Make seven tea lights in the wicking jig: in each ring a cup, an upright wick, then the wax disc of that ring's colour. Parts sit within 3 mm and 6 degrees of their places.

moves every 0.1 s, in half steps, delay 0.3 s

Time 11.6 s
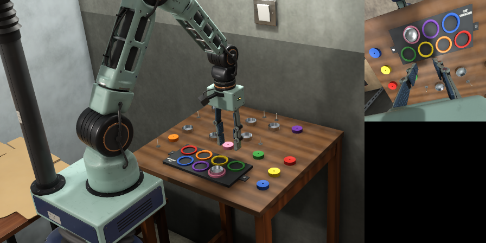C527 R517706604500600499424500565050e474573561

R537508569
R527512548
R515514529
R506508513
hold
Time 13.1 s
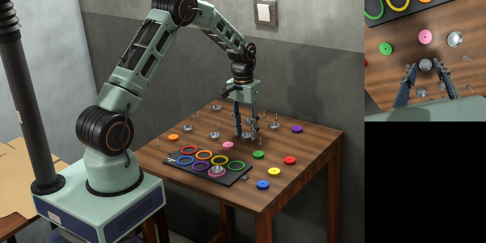C527 R532716631500600500424500565050e487592579

R500500500
hold
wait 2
R499478499
R495454494
R475446472
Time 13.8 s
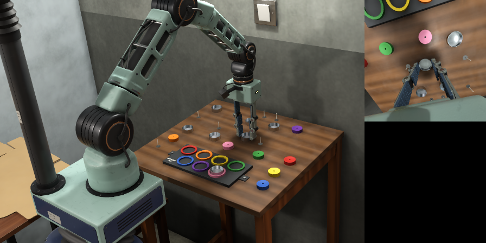C527 R532716631500600500424500565039e486592579

R451454448
R434474433
R428490425
R425498422
R425500422
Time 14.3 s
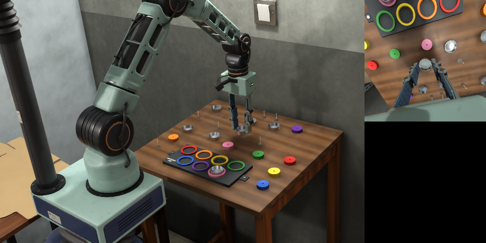C527 R524705623500600501424500565039e478579569

R425500422
R429500424
R435504430
R442510441
R463516461
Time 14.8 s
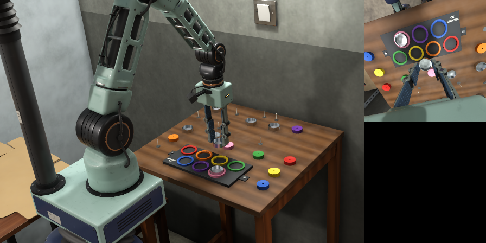C527 R504705602501600501424500565039e464568556

R479518479
R492512491
hold
R500500500
hold
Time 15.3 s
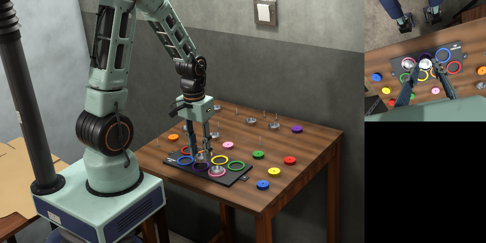C527 R492708590500600500424500565039e460566552

R500502500
R500510500
R500518500
R500520500
R500518500
R500514500
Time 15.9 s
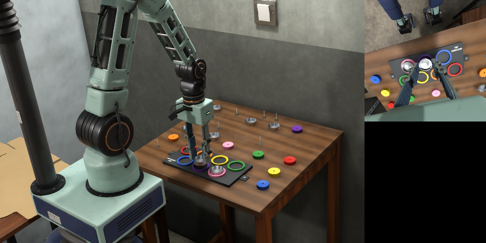C527 R492710590500600500424500565039e461566553

R500510500
hold
hold
hold
R500500500
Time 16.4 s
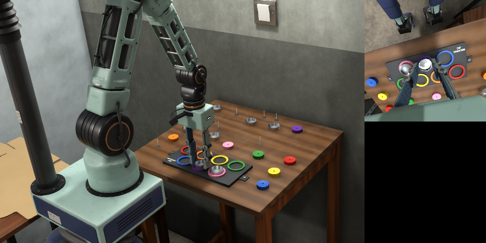C527 R492714590500600500424500565040e464568556

R499500501
hold
hold
hold
R501500501500500500506
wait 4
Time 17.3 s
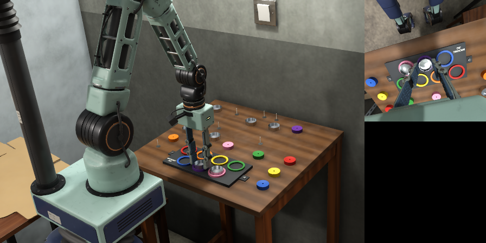C527 R492714590500600500424500565042e464568556

hold
R500478503500500500504
R504458513
R513462547
R524482584
R528494601
R528498604
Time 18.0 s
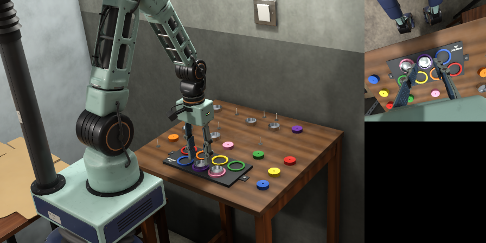C527 R493708593500600500424500565050e461566555

R529500605
R531502604e532538554
R527506591e528538547
R522508579
R515510556
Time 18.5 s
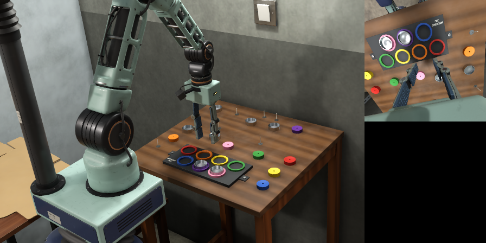C527 R501706621500600499424500565050e469575570

R511512533
R506508516
hold
hold
R499500499
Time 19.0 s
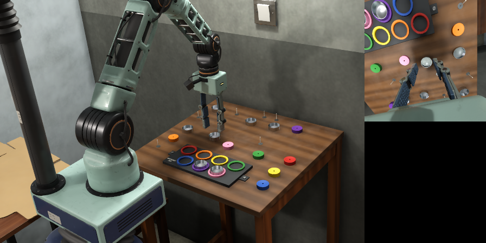C527 R505708636500600499424500565050e473582578

R499504499
R500516500
R500530500
R499534501
R497528500
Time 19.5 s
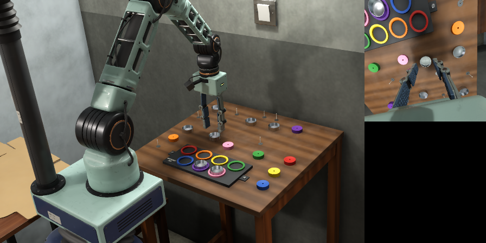C527 R505709637500600500424500565050e473583578

R500514500
hold
hold
R500500500
R500500500500500500489
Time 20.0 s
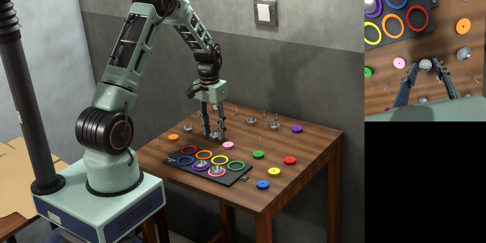C527 R505716637500600500424500565050e475586581

hold
hold
hold
hold
hold
R500478500
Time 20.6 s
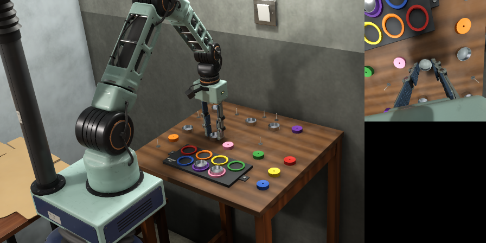C527 R505716637500600500424500565039e475586581

R495454494
R478446469
R460454440
R449472422
R443490415
R440500412
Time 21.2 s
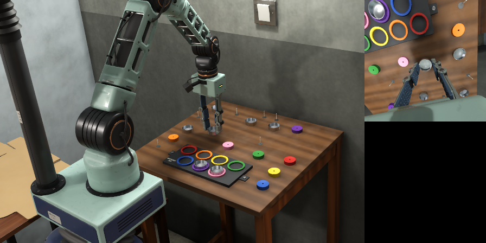C527 R502707632500600500424500565039e469577573

R440502412
R448504421
R454510431
R470516454
R483518475
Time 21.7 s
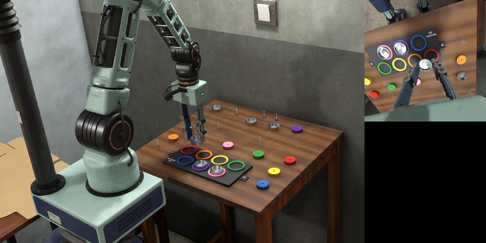C527 R486705609500600501424500565039e458567558

R492512488
R497504497
hold
hold
hold
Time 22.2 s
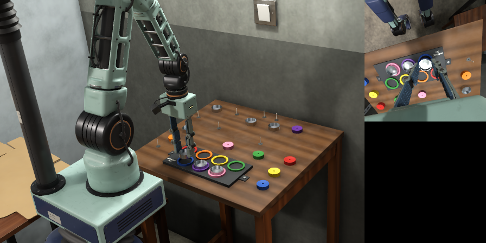C527 R480708600500600500424500565039e457566556

R499510501
R499520501
R499520501
R499518501
R500514500
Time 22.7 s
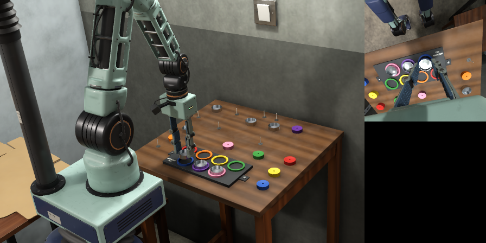C527 R480710600500600500424500565039e458567558

R500510500
hold
hold
hold
R500500500500500500507
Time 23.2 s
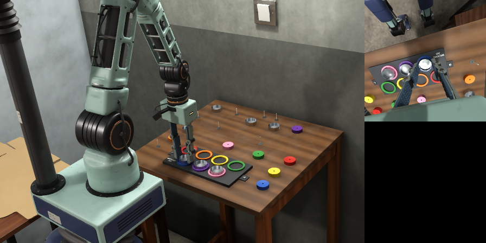C527 R480714600500600500424500565039e460568561

hold
hold
hold
hold
hold
R500480500500500500504
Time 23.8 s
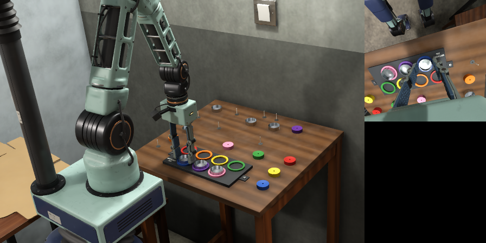C527 R480714600500600500424500565046e460568561

R501460510
R503464543
R504480577
R504492598
R504496601
R504500598
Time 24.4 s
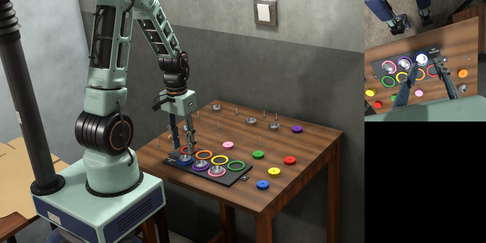C527 R480707606500600500424500565050e457567558

R504502601
R504502601
R506502597
R505504590
R504506577
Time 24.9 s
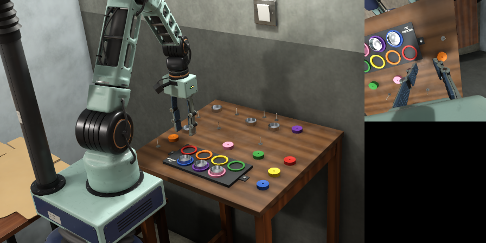C527 R482706637500600499424500565050e461577577

R501510552
R503512530
R502508514
hold
R499500499
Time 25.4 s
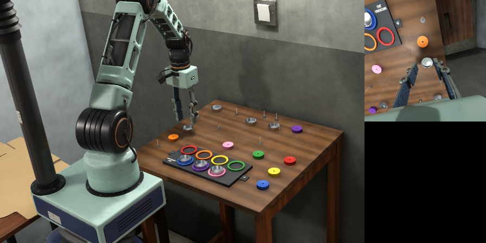C527 R483708654500600499424500565050e463586588

hold
R500502500
R500516500
R500532500
R499534499
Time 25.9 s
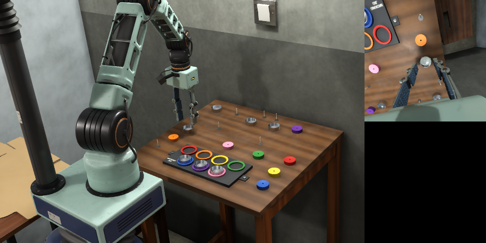C527 R483709655500600500424500565050e463586588

R497528500
R499514501
hold
hold
hold
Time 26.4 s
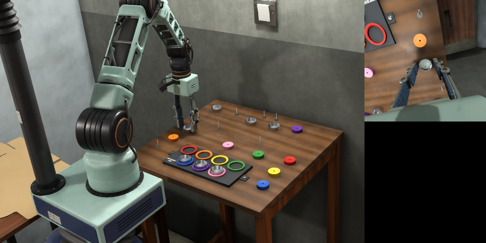C527 R482716655500600500424500565050e464589591

R500500500500500500489
hold
hold
hold
hold
hold
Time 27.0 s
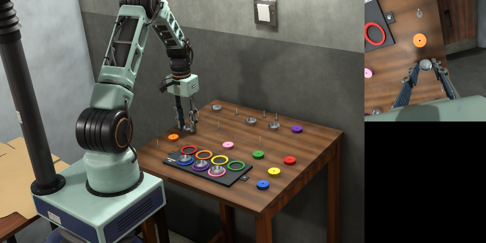C527 R482716655500600500424500565039e464589591

R500480500
R500458494
R502448469
R502452439
R502468418
R503488407
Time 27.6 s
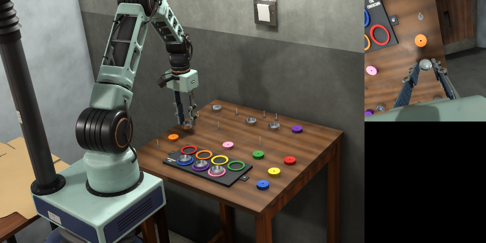C527 R482710654500600500424500565039e463587589

R501500402
R503502407
R503506417
R501510429
R500516452
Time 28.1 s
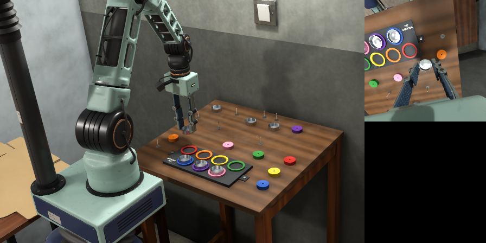C527 R483705627500600501424499565039e460572570

R500516473
R501512489
R500504497
hold
hold
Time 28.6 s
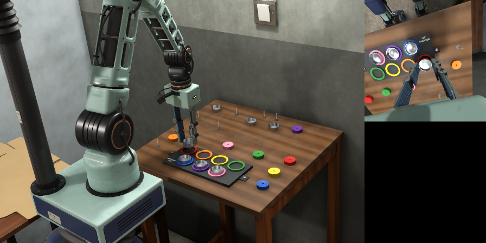C527 R483708616500600500424500565039e460570565

hold
R499510501
R499518501
R499520501
R500518500
R500514500
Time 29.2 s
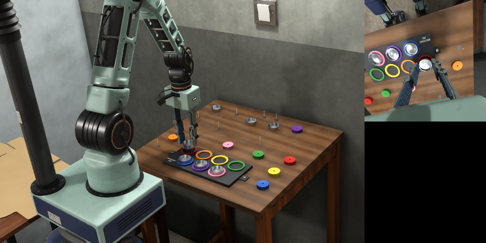C527 R483710616500600500424500565039e460571566

R500510500
R500504500
hold
hold
R500500500500500500507
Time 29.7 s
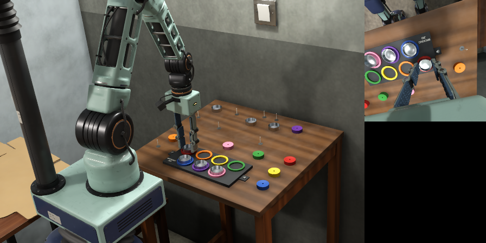C527 R483714616500600500424500565039e462573569

hold
hold
hold
hold
hold
R501480501500500500504
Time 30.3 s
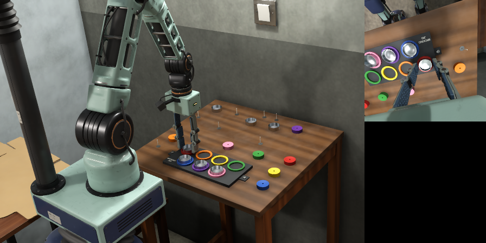C527 R483714616500600500424500565046e462573569

R504460510
R515462541501500499500
R527476575501500499500
R534490593501500499500
R536498597503500497500
R534500595
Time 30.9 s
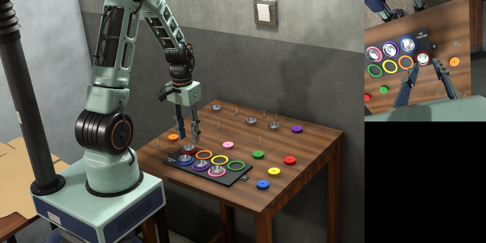C527 R485707622500600501424500565046e461571567

R534500595504500496500
R534502595
R534500598504500496500
R536502597
R536500594506500497500
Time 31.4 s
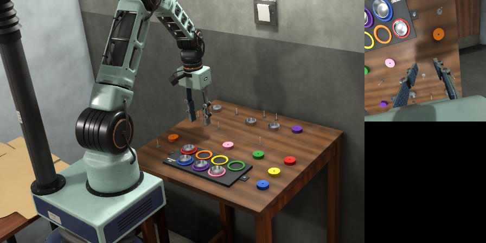C527 R495706648502600502424500565050e466581581

R536500594
R534502595506500497500
R531506585
R527506572504500496500
R520508552
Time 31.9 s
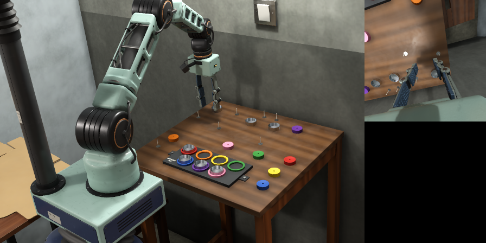C527 R505706674504600504424500565050e471598596

R511510533
R505508514
hold
hold
hold
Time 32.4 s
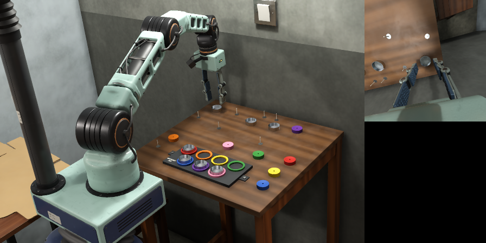C527 R510708689505600506424500565050e473617606

R501516501
R501530501
R500534500
R500526500
R500514500
